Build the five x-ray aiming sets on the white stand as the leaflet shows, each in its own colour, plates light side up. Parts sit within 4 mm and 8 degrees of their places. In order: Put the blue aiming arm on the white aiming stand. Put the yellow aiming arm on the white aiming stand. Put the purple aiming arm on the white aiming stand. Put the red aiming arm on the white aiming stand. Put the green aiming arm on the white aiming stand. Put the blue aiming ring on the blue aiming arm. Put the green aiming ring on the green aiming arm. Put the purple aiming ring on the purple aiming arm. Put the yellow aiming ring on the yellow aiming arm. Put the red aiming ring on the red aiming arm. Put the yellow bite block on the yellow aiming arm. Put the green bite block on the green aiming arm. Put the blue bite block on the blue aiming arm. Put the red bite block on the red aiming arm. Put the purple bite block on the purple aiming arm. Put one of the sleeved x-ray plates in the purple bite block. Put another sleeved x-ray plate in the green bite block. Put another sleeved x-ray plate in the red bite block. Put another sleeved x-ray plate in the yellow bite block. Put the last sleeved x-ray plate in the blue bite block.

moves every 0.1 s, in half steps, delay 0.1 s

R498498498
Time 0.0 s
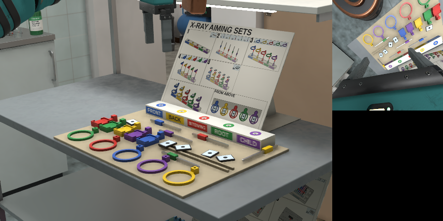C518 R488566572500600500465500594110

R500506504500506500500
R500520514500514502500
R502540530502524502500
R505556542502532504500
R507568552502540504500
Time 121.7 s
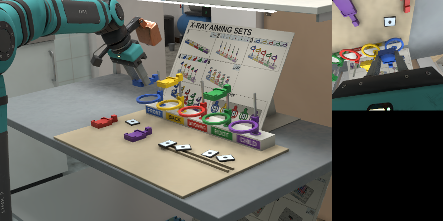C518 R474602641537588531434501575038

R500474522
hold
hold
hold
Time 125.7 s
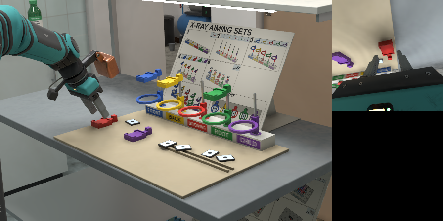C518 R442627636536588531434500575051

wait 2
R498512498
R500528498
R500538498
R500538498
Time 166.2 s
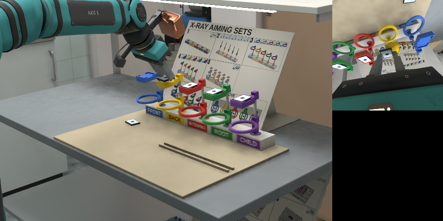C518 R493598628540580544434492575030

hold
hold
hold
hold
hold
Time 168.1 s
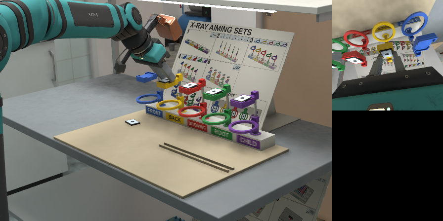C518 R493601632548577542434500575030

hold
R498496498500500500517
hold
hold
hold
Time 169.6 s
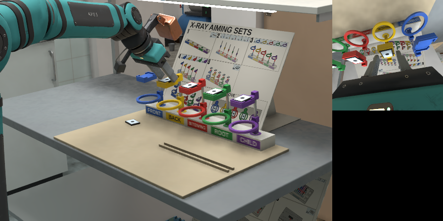C518 R491599630550576540436502577047

R398514476508516480504
R392558508510516482500
R403586538514514484500
R421606557516512486500
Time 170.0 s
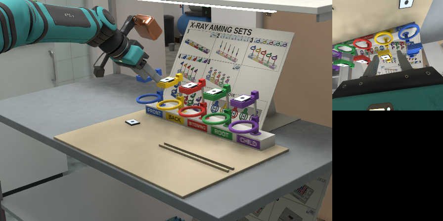C518 R476604629561569539443504582051

R435614563516510488500
R449608551514508490500
R463594533512504494500
R478562514508502496500
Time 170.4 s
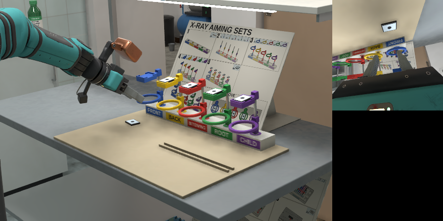C518 R468620638567562540447502585051

hold
R496508500
R498500498
hold
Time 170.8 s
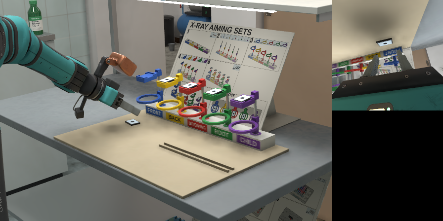C518 R466626639568560542448500585051

hold
R498512498
R498528498
R498538498
R500538498
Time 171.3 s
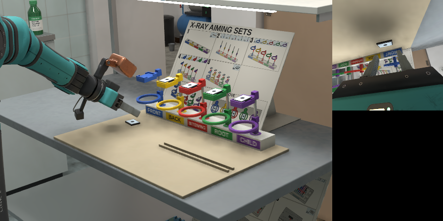C518 R466629639568560542448500585051

R500526498
hold
hold
R498498496500500500481
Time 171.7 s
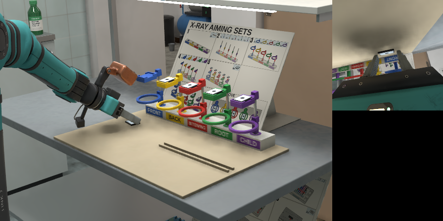C518 R466633639568560542448500585051

hold
hold
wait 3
R500484498
R500472498500502500500
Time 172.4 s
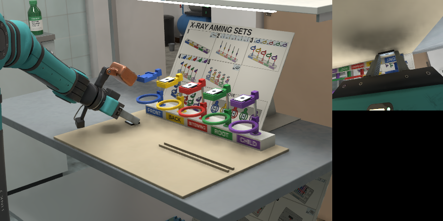C518 R466633639568560542448500585040

R498470492500512500500
R496478486500524500500
R494490480500536500500
R492500476500544500500
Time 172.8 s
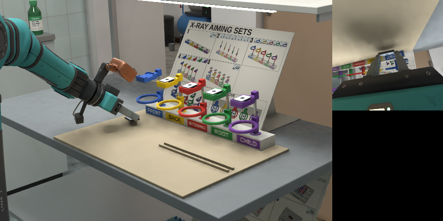C518 R466629638572560535456500590040

R492506474500546500500
R492508476500544498500
R494512482500530498500
R496516490
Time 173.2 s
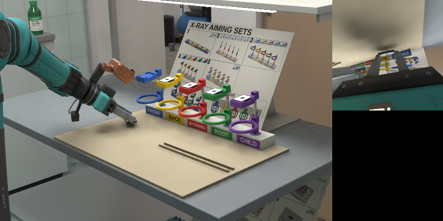C518 R465631635577560519476500597040

R498512494500506500500
hold
hold
hold
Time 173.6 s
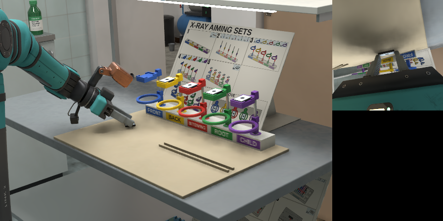C518 R464633634578560516481500598040

hold
R500496498500500500512
hold
hold
hold
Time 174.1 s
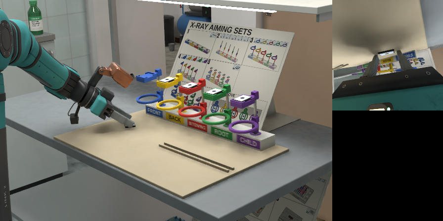C518 R464633634578560516481500598052

hold
R498498498
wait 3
R500484498498492502500
R500470500494482504500
R500462500492468506500
R500462502490460508500
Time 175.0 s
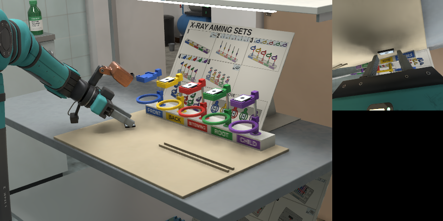C518 R464631634577561518476501597052

R500468504488454510500
R500472506488450512500
R500476506488448512500
R500478504490448512497
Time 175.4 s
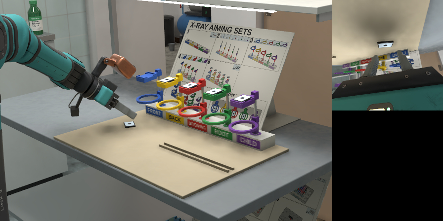C518 R465626635565568533449506586052

R498482502490448510500
R498486502490450510500
R496490502490450508500
R496490502490448508497
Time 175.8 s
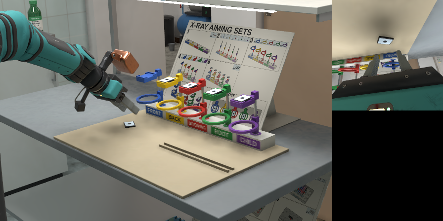C518 R465624636550574545427507568049

R496494500492448506500
R496496500492448506500
R494498498494448506500
R494500498494448506496
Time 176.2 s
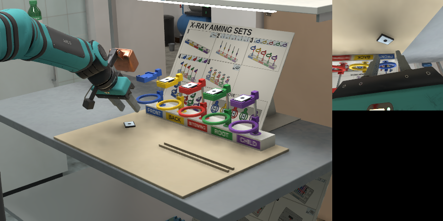C518 R464624636536577552413507548046

R494502498494446506500
R494502498494446506500
R494504496494446506500
R496504496496446508500
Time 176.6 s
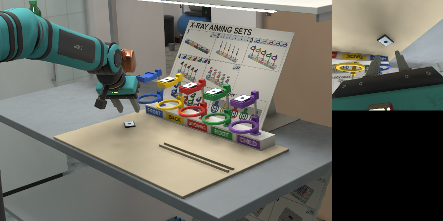C518 R463625636515581557402505518042

R496506494496448508500
R496506494498450508500
R496504494498456506500
R496502494500466504500
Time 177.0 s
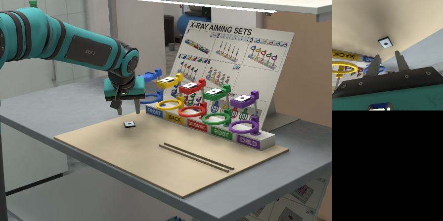C518 R463626636498582557400502493042

R498500496500478504500
R498498496
hold
hold
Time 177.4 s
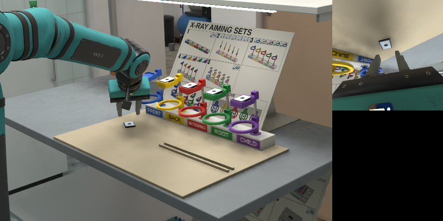C518 R463627635489582556402500481042

hold
hold
R498514498
R498528498
R498538496
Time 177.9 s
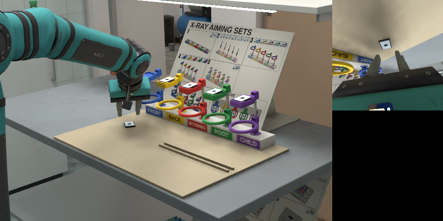C518 R462627635489582556402500481042

R498538496
R498526496
hold
hold
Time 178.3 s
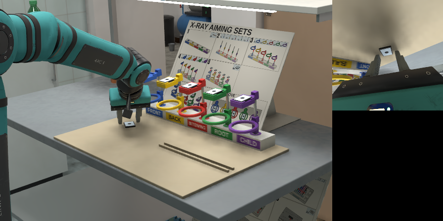C518 R462634635489582556402500481042

R498498498500500498480
hold
R500496498
R500496498
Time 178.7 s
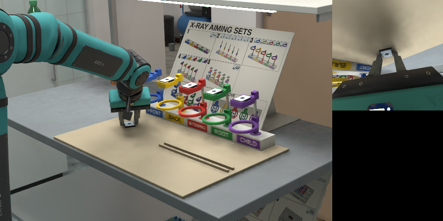C518 R462634635489582556402500481030

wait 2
R498484498
R498468498
R498448498500508502500
R500434500500516502500
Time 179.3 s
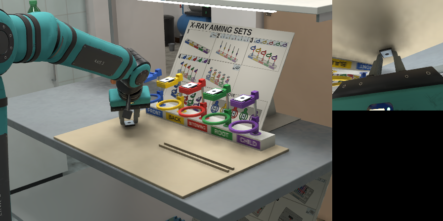C518 R462630635490582556402500482030

R500424502500528502500
R500418502500536502500
R502410504502542502500
R504408504502546502500
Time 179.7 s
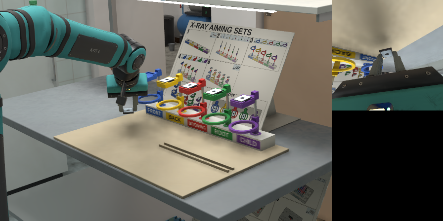C518 R462620636496582557400499496030

R506410506502550502500
R508414508502552502500
R512420510504552502500
R514428514504552504500
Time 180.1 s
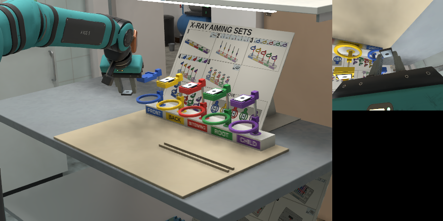C518 R463607637510582557403497522030

R522440518504552504500
R526452524504552504500
R534470529504552502500
R541482533504550502500
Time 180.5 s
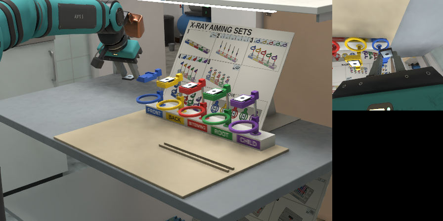C518 R467598640524581553413494548030

R543498535504546502500
R543504535504540502500
R539506531502534502500
R532504525502526502500
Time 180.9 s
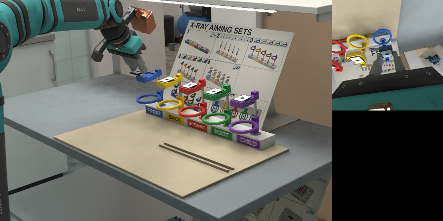C518 R475597647536581547429492570030

R520500516
R510498508502508500500
hold
hold
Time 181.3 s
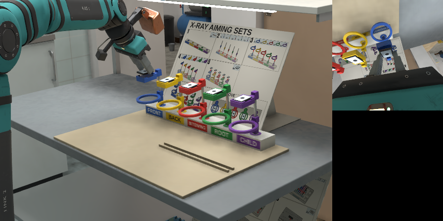C518 R477598649539581544434491575030

hold
R500500498
R500502498500502500500
R500504498
hold
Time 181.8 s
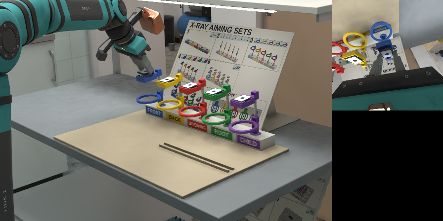C518 R478599649540581544435491575030

R504500498
R508498496
R508502496498500494500
R504504498498500488500
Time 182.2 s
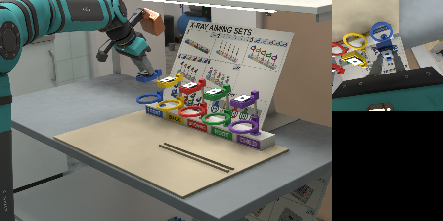C518 R478599649540581544435491575030

R496506498496500482500
R492506500496500482500
R490502498498500486500
hold
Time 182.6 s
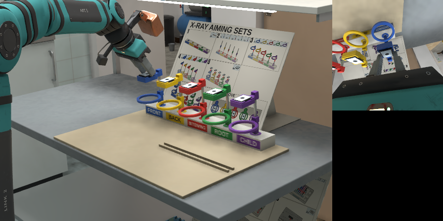C518 R478601649547578542434499575030

hold
hold
hold
R500498498500500500517
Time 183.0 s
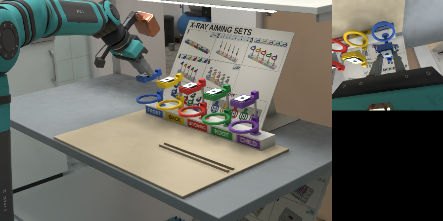C518 R478601649548577542434500575030

hold
hold
hold
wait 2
R482478482500500498500
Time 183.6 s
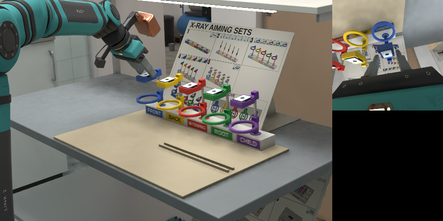C518 R478601649548577542434500575047

R462464471500502498514
R425466467
R394482478500500498529
R372512496
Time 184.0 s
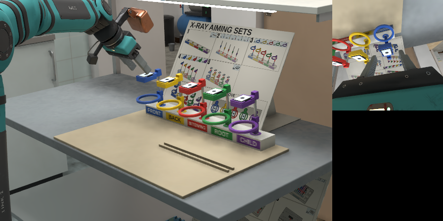C518 R469597646549576542435500576082

R360530512500500500528
R358544522
R362550528500500502500
R382546528
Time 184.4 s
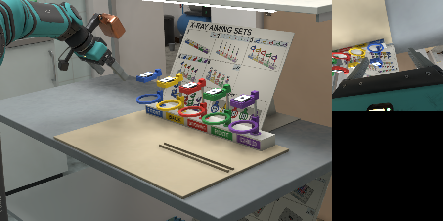C518 R445604650549576542435501576110

R408538523
R444524513500498502500
R470512506
hold
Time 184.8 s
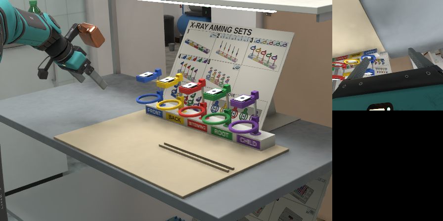C518 R436608652549577542435500576110

R496498498
hold
hold
hold
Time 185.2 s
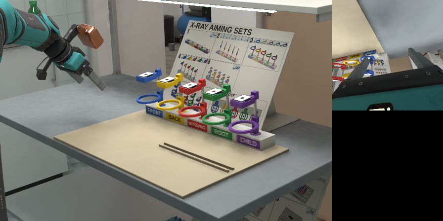C518 R435608652548577542434500575110

hold
hold
hold
hold
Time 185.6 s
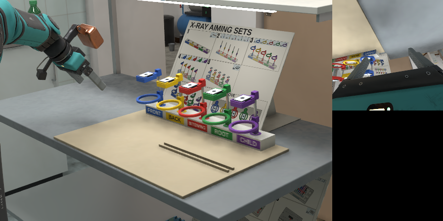C518 R435608652548577542434500575110

done
